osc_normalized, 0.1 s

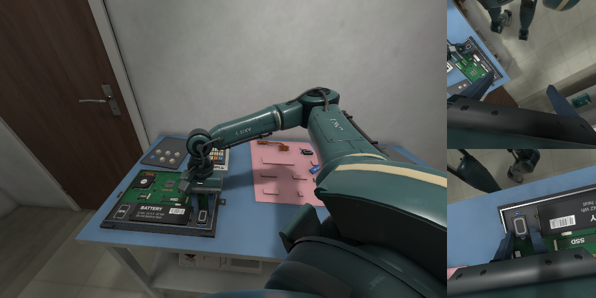R 348 -190 30, -20 16 -97, 70 71 -3, 34. L 316 157 399, 0 0 -100, 0 100 0, 110. Base. Head -40 36. Camera 97 -56 449, 62 -52 -58, -64 -77 0

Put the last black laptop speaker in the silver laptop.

[-0.004, -0.042, 0.051, -0.004, -0.005, -0.062, 0.39, 0.000, 0.000, 0.000, 0.000, 0.000, 0.000, -1.00, 0.000, 0.000, 0.000, 0.000, 0.000]
